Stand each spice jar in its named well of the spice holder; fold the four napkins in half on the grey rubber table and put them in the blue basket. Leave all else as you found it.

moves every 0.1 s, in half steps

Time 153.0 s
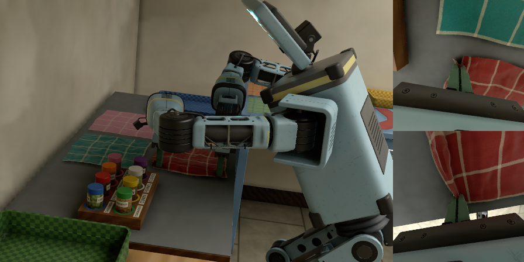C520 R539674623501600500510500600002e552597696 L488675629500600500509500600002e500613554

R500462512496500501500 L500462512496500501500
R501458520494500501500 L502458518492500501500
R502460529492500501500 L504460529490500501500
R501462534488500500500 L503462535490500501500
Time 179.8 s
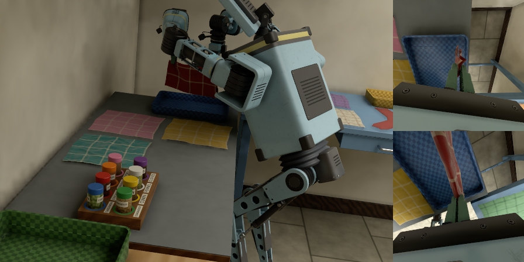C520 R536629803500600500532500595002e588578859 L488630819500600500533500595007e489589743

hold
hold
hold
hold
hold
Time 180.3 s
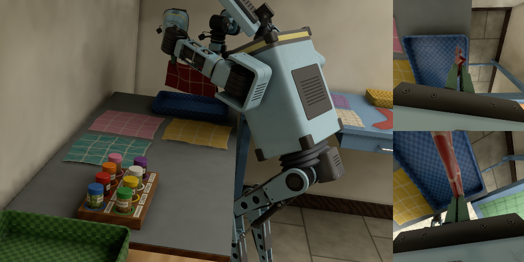C520 R536629803500600500532500595002e588578859 L488630819500600500533500595007e489589743

R501500504500498500500 L502500500500498500500
R505502509500496500500 L504502503500496500500
R508504517500492500500 L505504505500492500500
R511506524500490500500 L507506505500490500500
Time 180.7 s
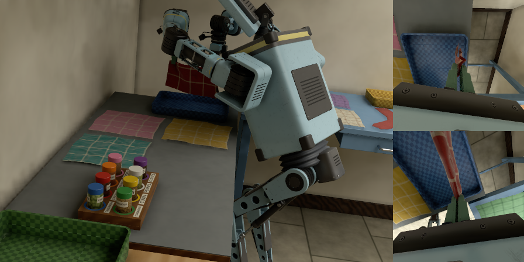C520 R537630805500600500528500596002e590579861 L489630819500600500529500596007e489589744

R514506530500486500500 L509506507500486500500
R516506534500484500500 L511506508500484500500
R515506536500484500500 L511508508500484500500
R515508536500484500500 L509510507500484500500
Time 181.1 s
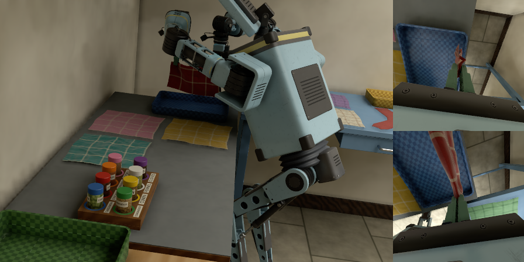C520 R540631813500600500517500599002e595582865 L491632821500600500517500598007e490590745

R514512530500486500500 L509512507500484500500
R511518522500488500500e522510513 L509516505500488500500
R507528509 L506526499500494500500
R502536498 L501536494500498500500
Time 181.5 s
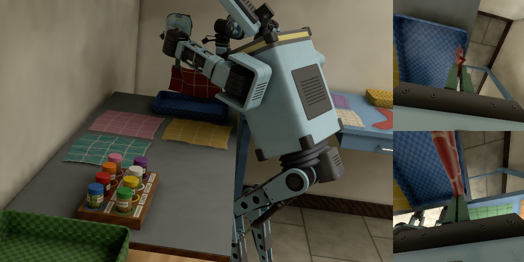C520 R542636817500600500510500600002e600585868 L493637821500600500510500600007e490592746

R499540490502500500500 L497540490
R498538484504500501500 L498540484502500500500
R499534476506500499500 L497534477506500499500
R498528471508500499500 L498528471508500497500
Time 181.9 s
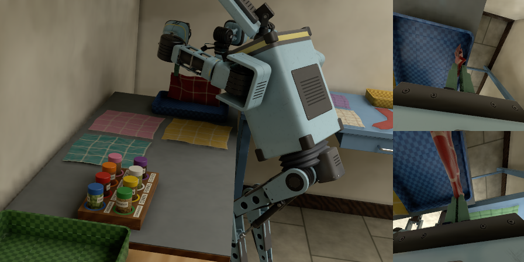C520 R542644813501600503510497599002e596588867 L492645817500600503510497599007e485596741

R496526469508500499500 L496526469510500499500
R498526469508500499500 L496526469510500499500
R498526469510500499500e459492474 L498528469508500497500
R498528469510500499500 L498528471510500497500
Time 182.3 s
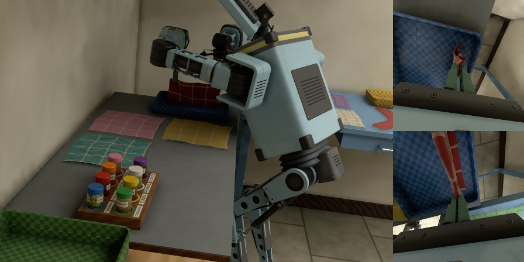C520 R541649806501599511510489599002e587587863 L492650811501599510509490599007e479600731

R498528471510500499500 L496528471510500499500
R498528471510500499500 L496528471510500499500
R498528471510498499500 L498526471510500499500
R498528471510498499500 L498528471510500497500
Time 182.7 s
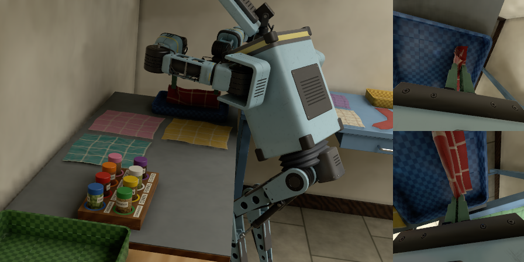C520 R541656800502598518509482598002e578588857 L491657804502598518509482598007e474604721

R497528473512500500500 L498528471510502497500
R497528473512500500500 L497528473510502499500
R497528473510500499500 L497530473510500499500
R497530473510500499500 L497530473510500499500
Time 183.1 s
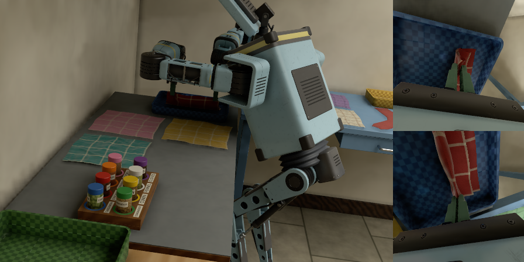C520 R540662794502596526509473596002e569589849 L491663799502597526509474596007e471609711

R497532475510500499500e463506459 L497532475510500497500
R497530477510500499500 L497532477510500497500
R499528480508500499500 L497532479510500499500e495516461
R498528482508500499500 L498528482508500499500
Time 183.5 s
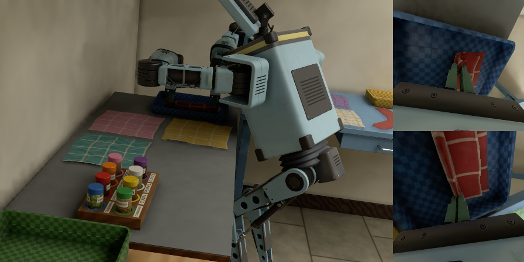C520 R540669789503594533509467594002e562591841 L490670794503594533509466594007e469614702

R498524486508500499500 L500522484506500499500
R500518488506500499500 L500518488506500499500
R501512492 L499514492
R501506496502500500500 L499508496502500500500
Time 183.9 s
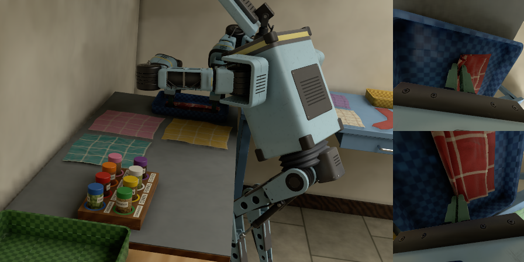C520 R540672787503593537509463592002e558594836 L490673791504593537509463592007e469616697

hold
R498502500
hold
R500500500
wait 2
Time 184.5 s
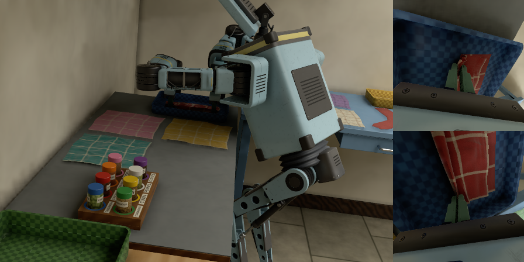C520 R539672787503593537509463592002e558594835 L490673791504593537509463592007e469617697

L500502498
R500498498
hold
hold
hold
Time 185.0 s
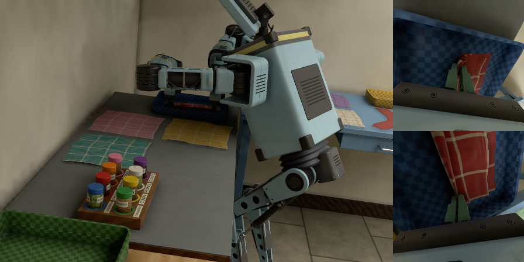C520 R540672786503593537509463592002e557594835 L490673791504593537509463592007e469617697

R499500494490500501510 L499498494490500503506
R498500486480500501517 L498498488479500503512
R500500486473500503500 L498498486473500503500
R500500486473500503509 L498500486473500503509
